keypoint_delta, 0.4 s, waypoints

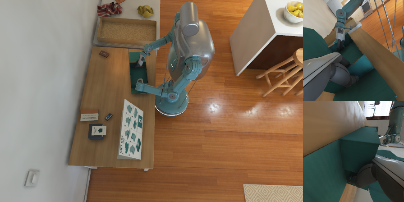R -81 1520 1065, -76 65 -4, 5 0 -100, 0, tips 15 40 124, 21 51 125, 4 53 125. L -1 1521 829, 10 99 2, 20 0 -98, 0, tips 14 -39 124, 19 -51 124, 3 -53 126. Base. Camera 1544, 6 91 41, 100 -6 0

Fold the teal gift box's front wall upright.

R501510501498498501498498501t504528487i498481491m501491495 L500502499498500500498500500t501489497i501506498m501504498 B500500500
